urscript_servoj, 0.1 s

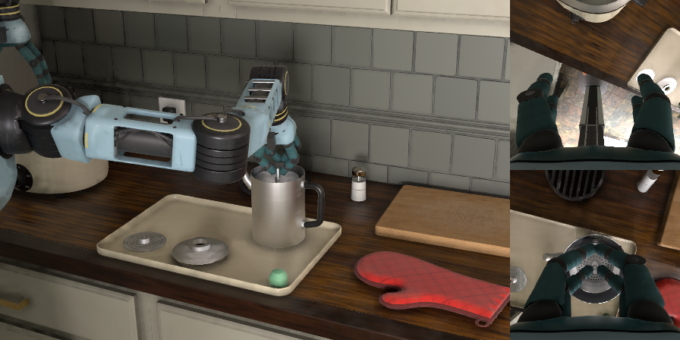R joints 124 105 -119 95 -98 70 -89, 429 -594 169, 41 -6 -91, -16 -99 0, 0, tips 19 -6 130, 19 7 131, -19 10 131, -19 -10 131. L joints 114 0 -95 55 -68 100 -34, 514 -23 335, 0 0 -100, 0 -100 0, 112, tips 19 66 131, 19 -66 131, -19 -66 131, -19 66 131. Torso joints 813. Camera -1110 -629 773, 93 5 -37, 4 -100 -3
servoj([2.1625, 1.8321, -2.0716, 1.6604, -1.7164, 1.2220, -1.5488]) # right
rq_move(255) # right
set_thumb([0.019, -0.006, 0.130]) # right
set_index([0.019, 0.007, 0.131]) # right
set_middle([-0.019, 0.010, 0.131]) # right
set_ring([-0.019, -0.010, 0.131]) # right
servoj([1.9869, 0.0081, -1.6573, 0.9634, -1.1807, 1.7398, -0.6000]) # left
rq_move(0) # left
set_thumb([0.019, 0.066, 0.131]) # left
set_index([0.019, -0.066, 0.131]) # left
set_middle([-0.019, -0.066, 0.131]) # left
set_ring([-0.019, 0.066, 0.131]) # left
set_torso([0.813])

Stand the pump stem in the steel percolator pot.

servoj([2.1433, 1.8358, -2.0943, 1.6589, -1.7167, 1.1788, -1.5497]) # right
set_thumb([0.019, -0.005, 0.130]) # right
set_index([0.019, 0.004, 0.129]) # right
set_middle([-0.019, 0.005, 0.129]) # right
set_ring([-0.019, -0.005, 0.129]) # right
